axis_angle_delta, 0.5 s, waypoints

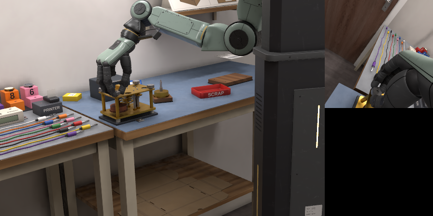R 277 461 113, 0 0 -100, -39 92 0, 12, tips 20 39 148, 32 70 150, 9 71 150, -13 49 72. Base. Camera -1268 537 510, 95 -14 -29, -15 -99 -4

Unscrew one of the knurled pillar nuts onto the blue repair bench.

position: 0.0 -0.1 1.6; rotation: 0.00 0.00 1.00 12.1; gripper: 0.0; thumb: 0.1 1.6 -0.5; index: -0.3 -1.1 -0.4; middle: -0.1 -1.0 -0.4; ring: 0.0 0.2 -0.4
base: 0.0 0.0 0.0
